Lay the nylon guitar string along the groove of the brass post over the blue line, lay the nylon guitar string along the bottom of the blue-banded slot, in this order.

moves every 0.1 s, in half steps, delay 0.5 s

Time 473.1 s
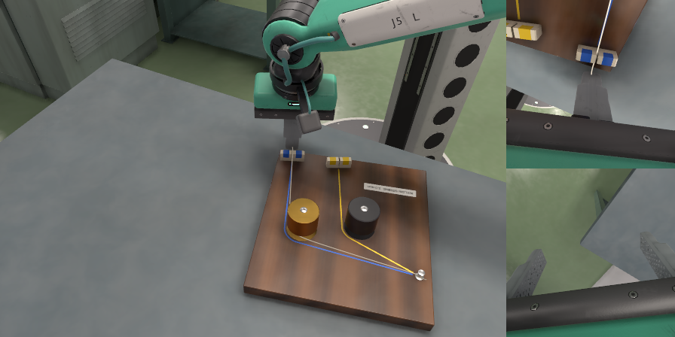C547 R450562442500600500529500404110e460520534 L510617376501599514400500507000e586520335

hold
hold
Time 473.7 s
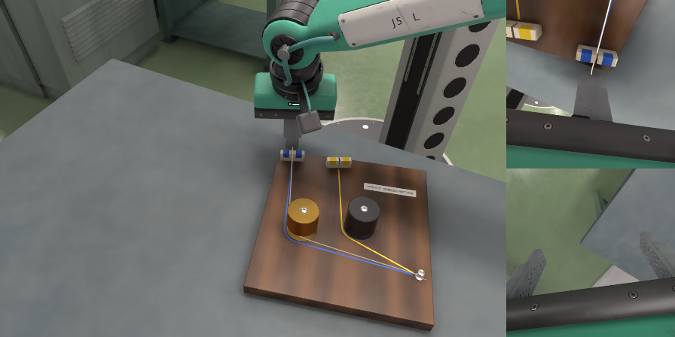C547 R450562442500600500529500404110e460520534 L510617376501599514400500507000e586520335

hold
hold
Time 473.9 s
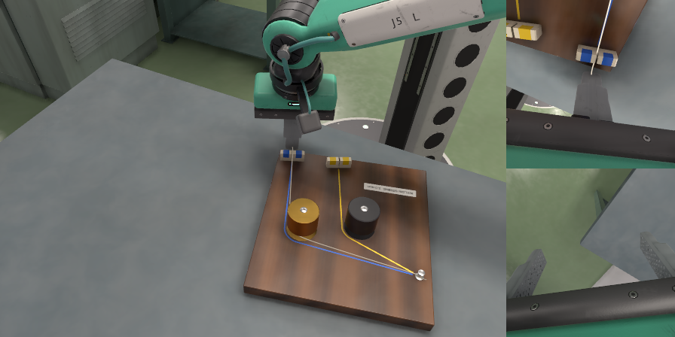C547 R450562442500600500529500404110e460520534 L510617376501599514400500507000e586520335

hold
hold
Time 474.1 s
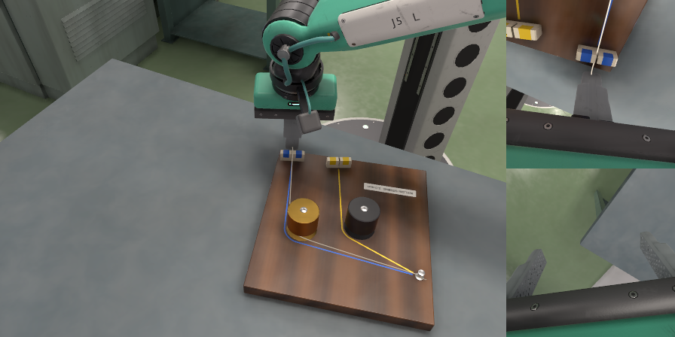C547 R450562442500600500529500404110e460520534 L510617376501599514400500507000e586520335

hold
hold
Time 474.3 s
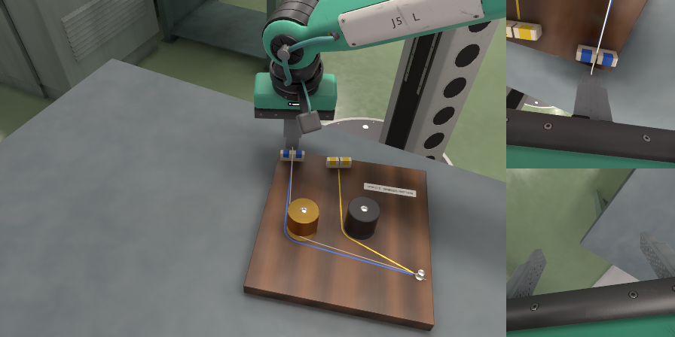C547 R450562442500600500529500404110e460520534 L510617376501599514400500507000e586520335

hold
hold
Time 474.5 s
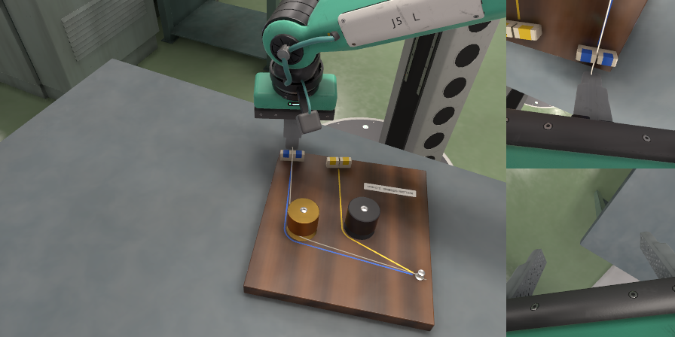C547 R450562442500600500529500404110e460520534 L510617376501599514400500507000e586520335

L501498503500500500540
hold
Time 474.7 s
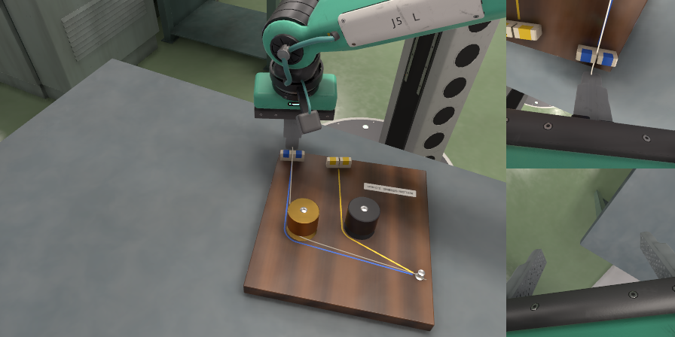C547 R450562442500600500529500404110e460520534 L510617376501599514400500507000e586520335

hold
hold
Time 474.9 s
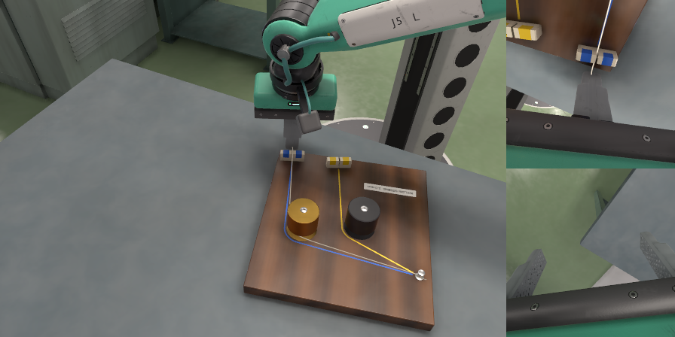C547 R450562442500600500529500404110e460520534 L510617376501599514400500507000e586520335

hold
hold
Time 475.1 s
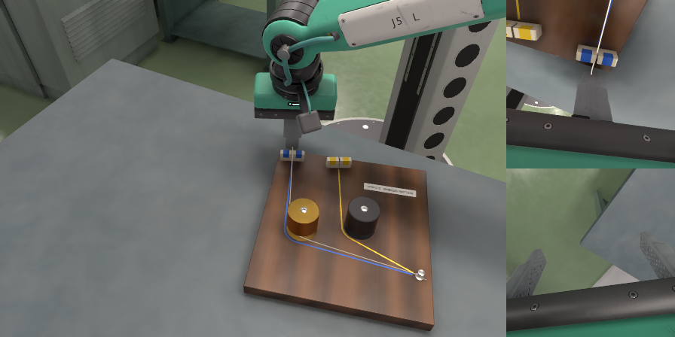C547 R450562442500600500529500404110e460520534 L510617376501599514400500507000e586520335

L501496503500500500530
L502486501
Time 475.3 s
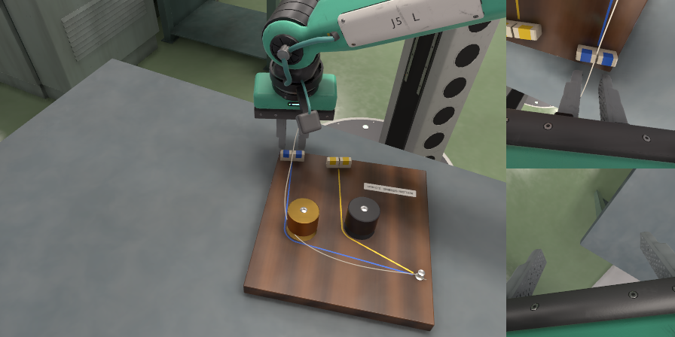C547 R450562442500600500529500404110e460520534 L510618376501599514400500507031e585520335

L501470498497500501500
L499448491496500500500
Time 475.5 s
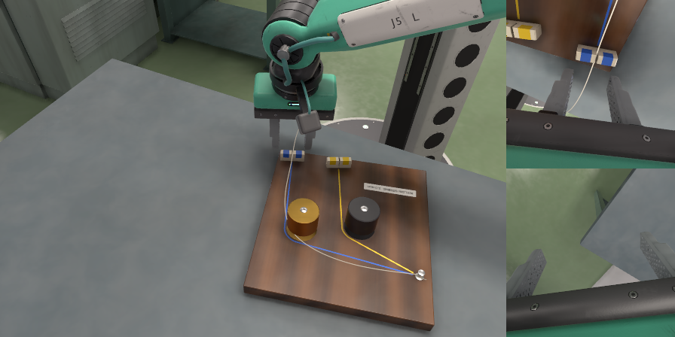C547 R450562442500600500529500404110e460520534 L510618376501599514400500507040e585520335

L496428482494500500500
L492422465491500501500
